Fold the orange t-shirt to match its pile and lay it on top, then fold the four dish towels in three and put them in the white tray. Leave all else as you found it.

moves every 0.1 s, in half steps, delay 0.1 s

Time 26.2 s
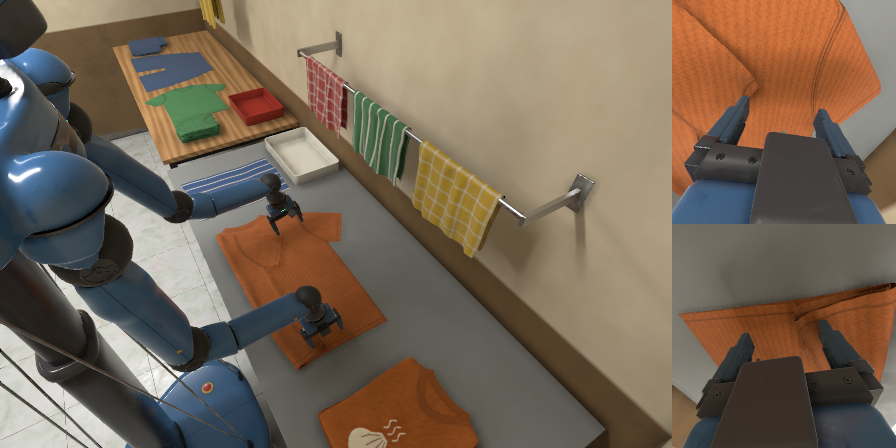C545 R488780406518598510415521452094e413703356 L452769519518598510585479548094e379695465

R494510497
R491504495
R487500493
R483500492
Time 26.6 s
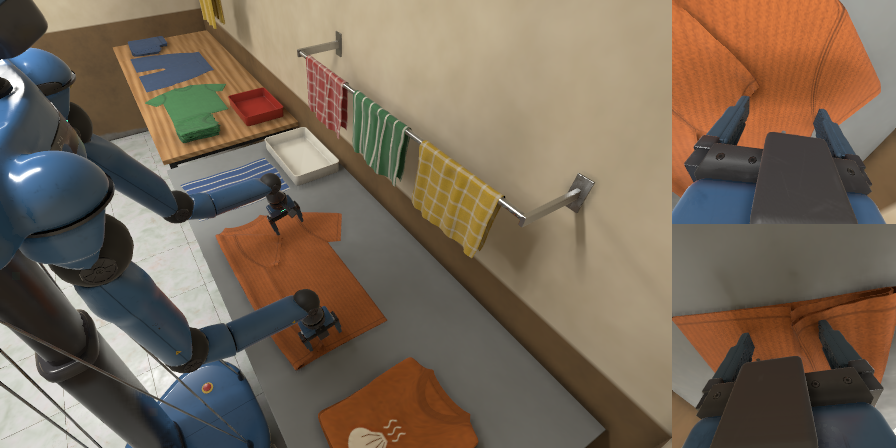C545 R486782405518598511415521452094e412703355 L452769519518598510585479548094e379695465

R481500488
R479500486
R479500488
R477500488
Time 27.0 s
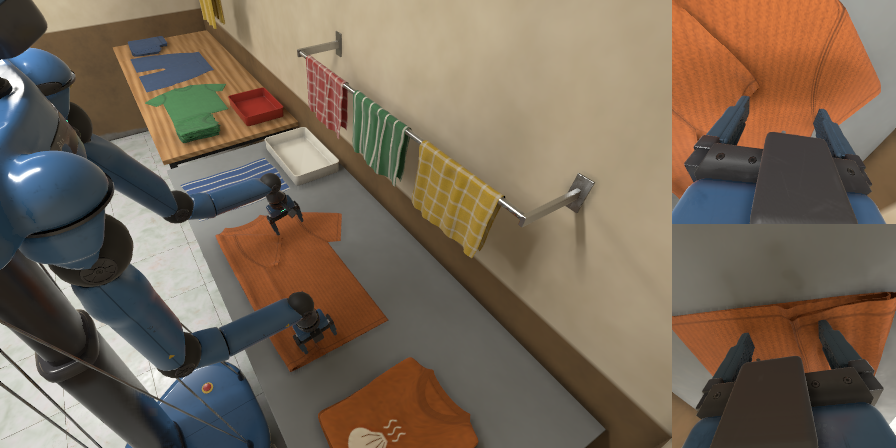C545 R482782403518598511415521452094e407704352 L452769519518598510585479548094e379695465

R477500488
R477500486
R477500486
R477500486
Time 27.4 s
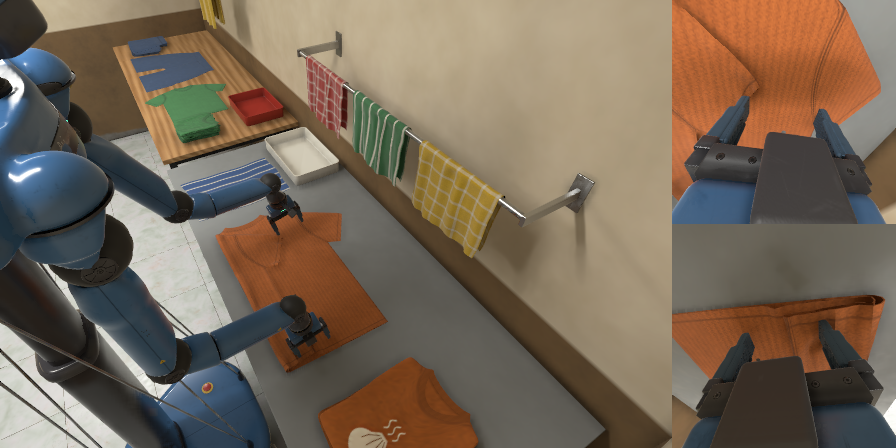C545 R477782400518598511415521452094e402704348 L452769519518598510585479548094e379695465

R481500488
R483500490
R491496495
R498492498
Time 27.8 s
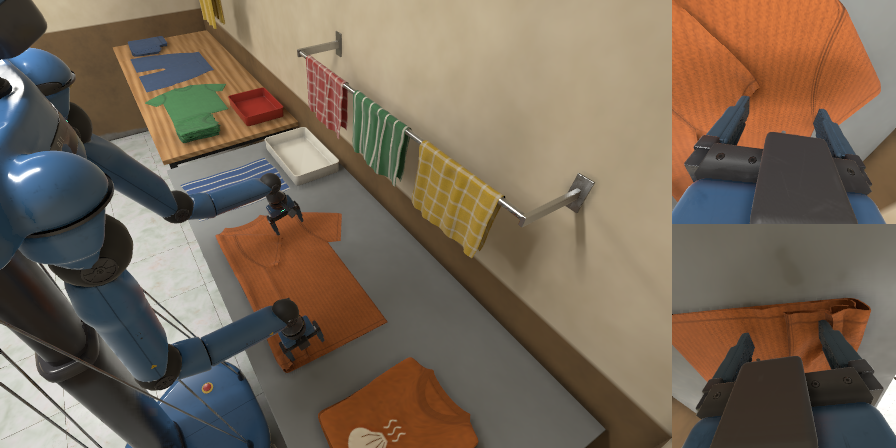C545 R473782398518598511415521452094e399704346 L452769519518598510585479548094e379695465

R500484500
R500476500
R500472500
R502474502
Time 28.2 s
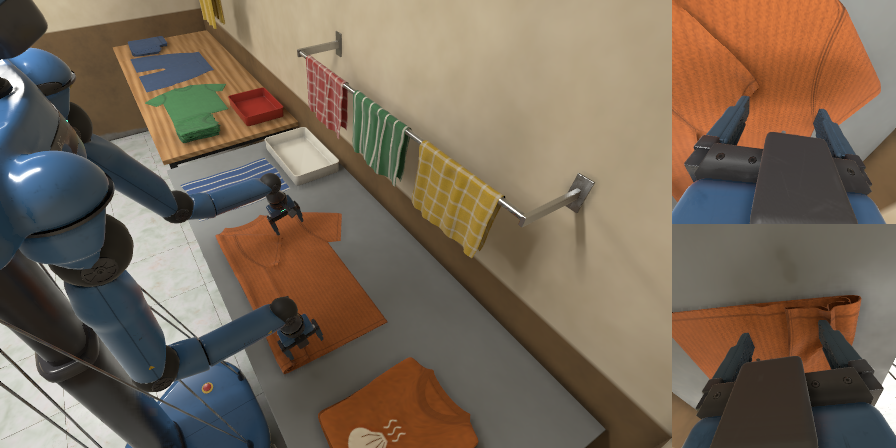C545 R472778397518598511415521452094e398704345 L452769519518598510585479548094e379695465

R511474505
R521474510
R529474513
R536474517
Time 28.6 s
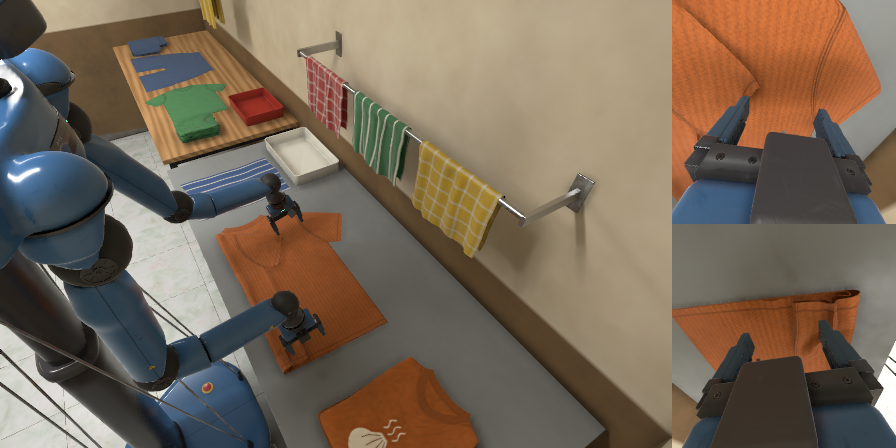C545 R476772399518598511415521452094e401704347 L452769519518598510585479548094e379695465

R542472520
R544474520
R527484512
hold
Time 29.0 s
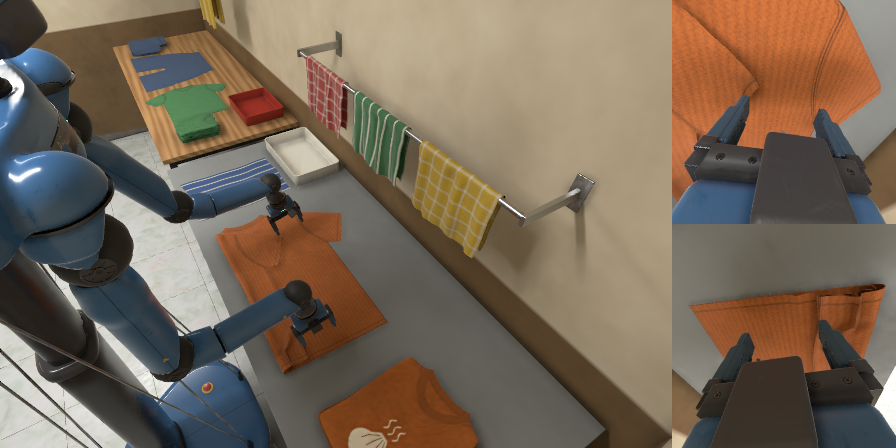C545 R485766403518598511415521452094e408704352 L452769519518598510585479548094e379695465

hold
hold
hold
L500498500
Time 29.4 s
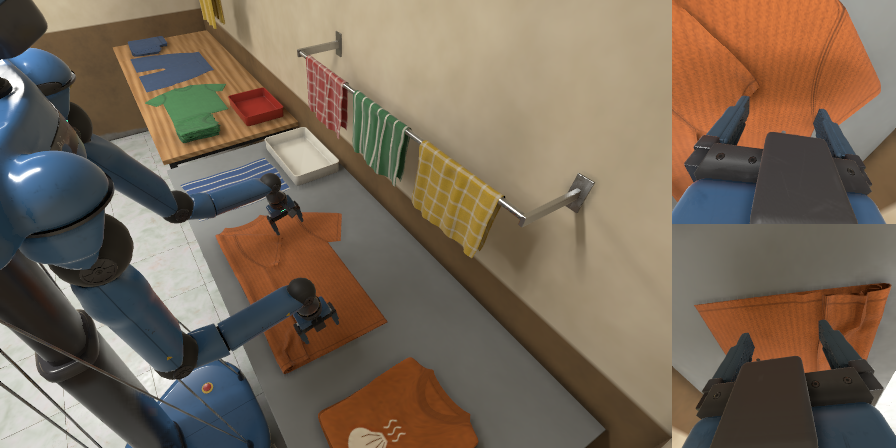C545 R485766403518598511415521452094e408704352 L452769519518598510585479548094e379695465

B504500500
B512500500
B520500500
B525500500
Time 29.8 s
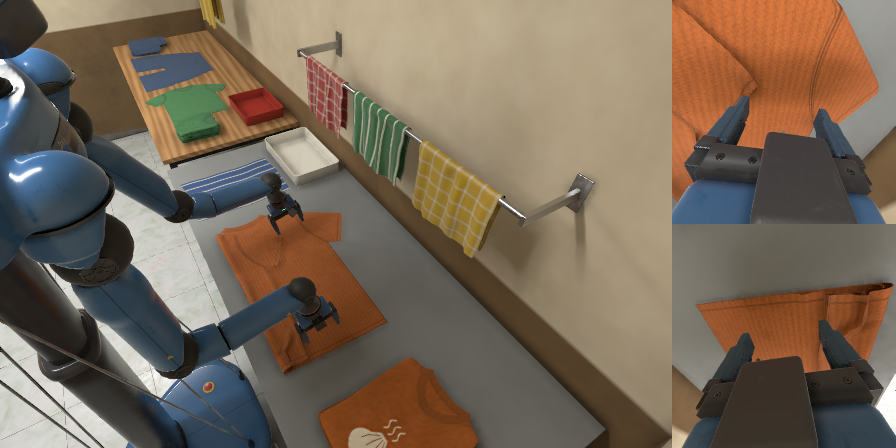C545 R487766404519598511415522452094e412704354 L454768520519598511585478548094e383695468

B528500500
B530500500
B528500500
R498498498 B523500500
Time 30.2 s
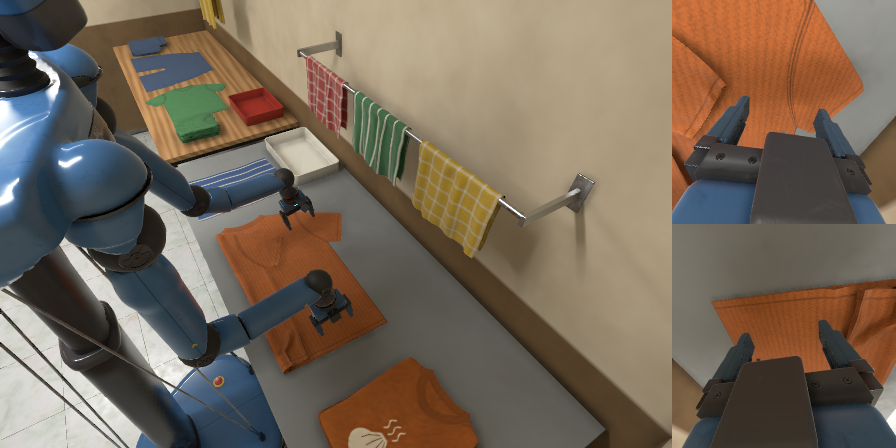C545 R499767412518598510415521452094e423704361 L466769527518598510585479548094e394695474

B517500500
B510500500
hold
hold
